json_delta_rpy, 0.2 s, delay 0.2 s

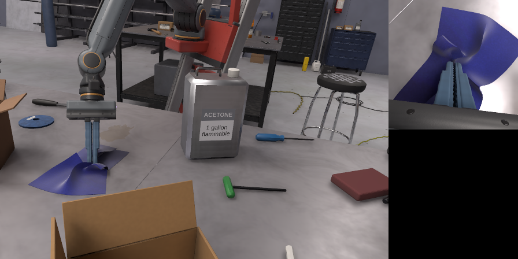R 596 558 798, 14 50 -86, 96 -27 0, 2. Camera 715 1308 1227, -46 -79 -40, -88 47 8

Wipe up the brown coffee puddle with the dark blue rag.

{"arm": {"position": {"x": 0.4, "y": 0.8, "z": 2.5}, "grip": 0.33}}
